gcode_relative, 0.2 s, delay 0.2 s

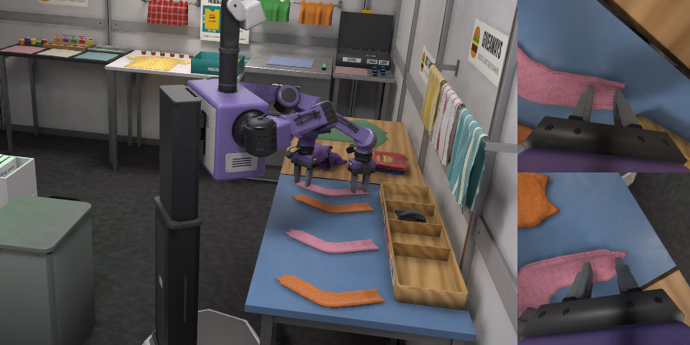R 440 151 814, 1 0 -100, -48 88 0, 42. L 625 28 814, 0 0 -100, 99 -13 0, 36. Base. Camera -608 -1756 1709, 38 85 -37, 92 -38 6

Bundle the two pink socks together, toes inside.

T1 G91 G1 X1.0 Y-1.0 Z0.0 A0.0 B0.3 C0.0 S34.5
T2 G91 G1 X-2.0 Y-0.1 Z0.7 A0.0 B-0.2 C0.1 S29.4
